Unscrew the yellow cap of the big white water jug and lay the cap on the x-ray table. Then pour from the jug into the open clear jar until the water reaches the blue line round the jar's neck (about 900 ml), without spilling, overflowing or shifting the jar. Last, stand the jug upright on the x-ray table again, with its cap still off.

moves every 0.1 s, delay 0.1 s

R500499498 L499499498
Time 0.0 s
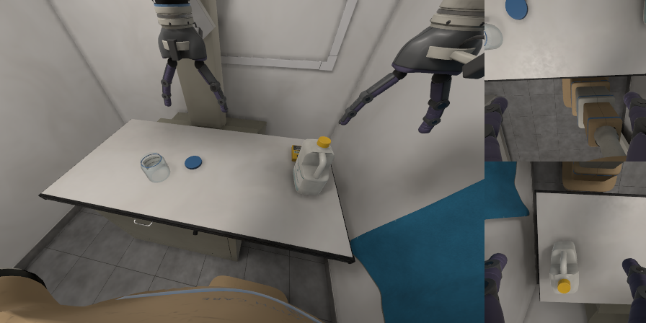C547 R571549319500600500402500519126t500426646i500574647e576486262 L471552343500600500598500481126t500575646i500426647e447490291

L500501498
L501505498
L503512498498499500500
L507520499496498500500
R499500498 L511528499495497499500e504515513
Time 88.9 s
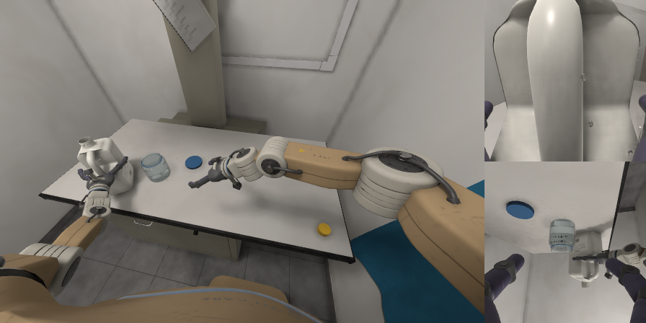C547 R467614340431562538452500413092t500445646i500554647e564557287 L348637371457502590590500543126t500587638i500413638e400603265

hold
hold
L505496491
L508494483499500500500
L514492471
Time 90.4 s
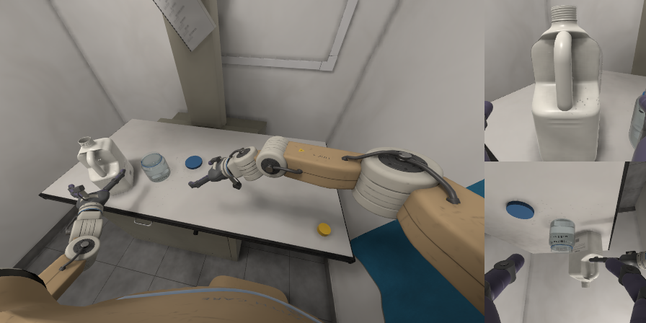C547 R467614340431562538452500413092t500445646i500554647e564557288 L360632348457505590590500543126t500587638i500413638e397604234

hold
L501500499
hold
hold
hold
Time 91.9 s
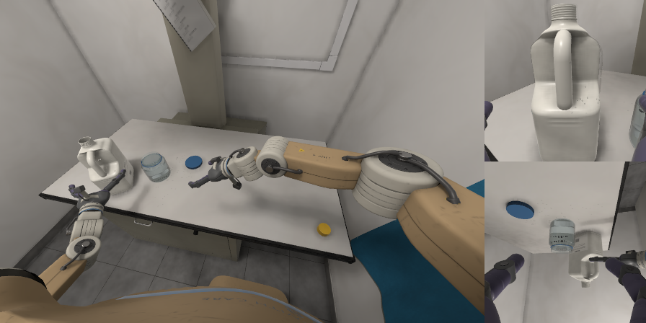C547 R467614340431562538451500413092t500445646i500554647e564557288 L360632348457505590590500543126t500587638i500413638e397604234

hold
hold
hold
hold
hold
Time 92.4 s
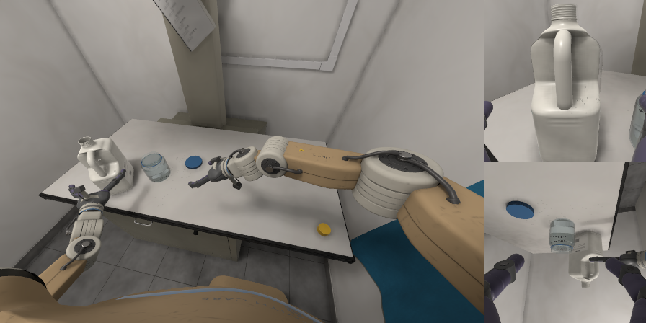C547 R467614340431562538452500413092t500445646i500554647e564557288 L360632348457505590590500543126t500587638i500413638e397604234

hold
hold
hold
hold
hold
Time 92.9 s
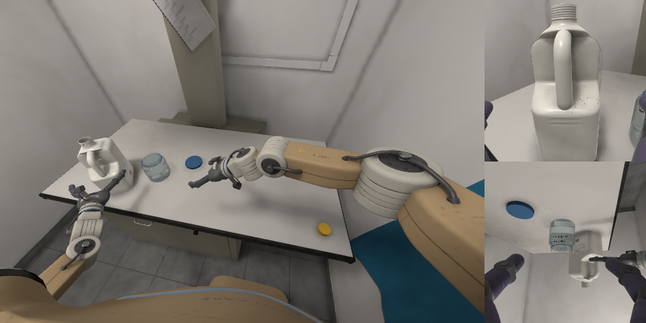C547 R467614340431562538452500413092t500445646i500554647e564557288 L360632348457505590590500543126t500587638i500413638e397604234

hold
hold
hold
hold
hold
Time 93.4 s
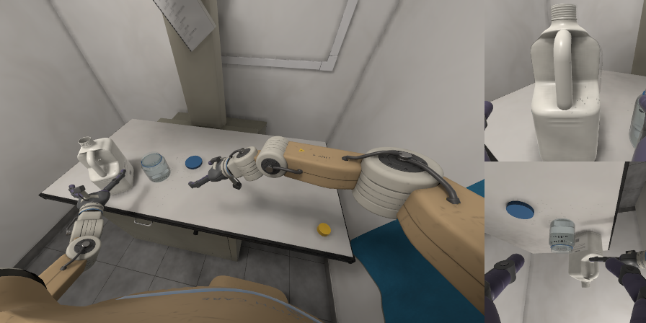C547 R467614340431562538452500413092t500445646i500554647e564557288 L360632348457505590590500543126t500587638i500413638e397604234

hold
hold
hold
hold
hold
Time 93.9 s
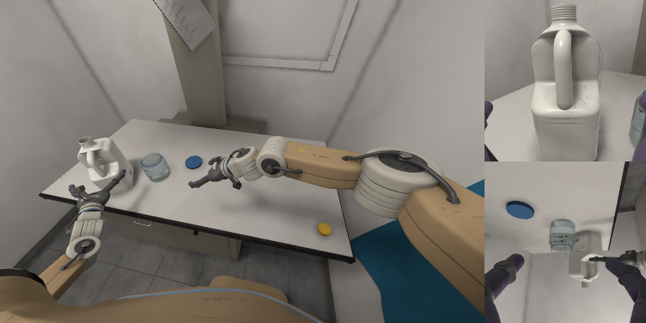C547 R467614340431562538452500413092t500445646i500554647e564557288 L360632348457505590590500543126t500587638i500413638e397604234

done
